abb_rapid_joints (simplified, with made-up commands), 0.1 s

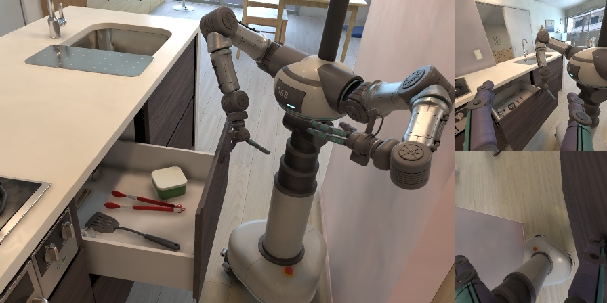R joints 126 9 34 127 4 10 61, 265 10 313, 13 55 -83, 60 -71 -37, 83, tips 0 -73 78, 8 67 86, -8 70 83. L joints 152 48 -9 68 41 -110 -34, 311 294 584, 1 -100 -7, -97 1 -22, 83, tips 0 50 96, 8 -49 97, -8 -49 97. Torso joints 215. Camera 879 683 944, -53 -65 -55, -80 59 7
T_ROB_R: MoveAbsJ [125.8,8.6,33.7,127.2,4.0,10.3,61.4], v10, fine, tool0;
T_ROB_R: g_MoveTo 83.2;
T_ROB_R: Set_thumb [0.0,-73.2,78.3];
T_ROB_R: Set_index [7.6,66.8,86.2];
T_ROB_R: Set_middle [-7.6,69.6,83.5];
T_ROB_L: MoveAbsJ [152.0,48.1,-8.9,68.3,41.3,-110.1,-33.7], v10, fine, tool0;
T_ROB_L: g_MoveTo 83.2;
T_ROB_L: Set_thumb [0.0,50.0,96.0];
T_ROB_L: Set_index [7.6,-49.4,96.7];
T_ROB_L: Set_middle [-7.6,-49.4,96.7];
Set_torso [215.4];

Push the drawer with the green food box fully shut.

T_ROB_R: MoveAbsJ [126.1,12.5,28.0,124.5,1.6,11.5,58.6], v300, fine, tool0;
T_ROB_R: Set_thumb [0.0,-73.3,78.8];
T_ROB_R: Set_index [7.6,79.8,69.6];
T_ROB_R: Set_middle [-7.6,77.6,73.5];
T_ROB_L: MoveAbsJ [152.0,48.1,-8.9,68.5,41.3,-110.0,-33.7], v10, fine, tool0;
